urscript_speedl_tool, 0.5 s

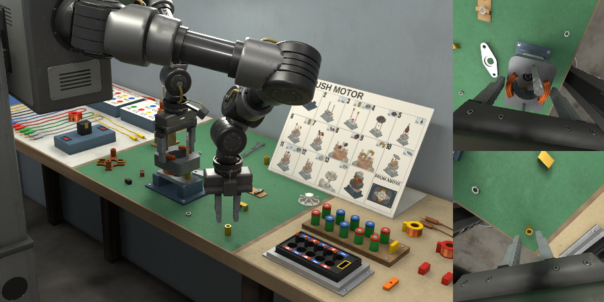R 11 744 1325, 0 100 1, 99 0 14, 30. L -127 683 1564, 0 100 0, -69 0 -72, 93. Base. Camera 1678, 0 40 92, 100 -1 0

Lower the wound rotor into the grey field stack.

speedl(in_tool([0.000, 0.000, 0.000, 0.00, 0.00, 0.00]), a=5) # right
rq_move(186) # right
speedl(in_tool([-0.007, -0.005, -0.156, 0.00, 0.00, -0.01]), a=5) # left
rq_move(133) # left
set_base([0.000, 0.000, 0.000])
